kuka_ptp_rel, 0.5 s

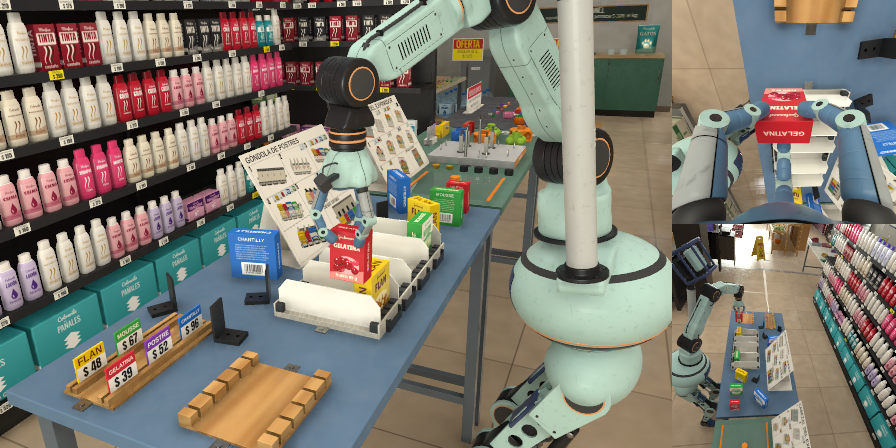R joints -64 25 88 -9 64 92, 237 473 218, 2 0 -100, 91 -41 1, 42, tips 0 -27 146, 23 13 146, -29 16 147. Torso joints 279. Base. Camera -217 1225 565, 50 -79 -35, -85 -53 -3

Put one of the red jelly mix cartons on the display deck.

PTP_REL {A1 5.00, A2 -11.42, A3 13.82, A4 -0.31, A5 -3.42, A6 -43.00}
GRIP(25.8)
SET_index({index_x 0.7, index_y -4.4, index_z -1.0})
